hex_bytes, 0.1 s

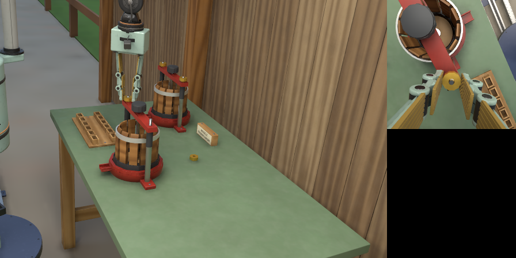R -187 574 1570, 0 100 0, -99 0 15, 33. Base. Camera 832, 4 40 91, 100 -9 0

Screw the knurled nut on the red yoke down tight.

800800800800800800BA0800800800
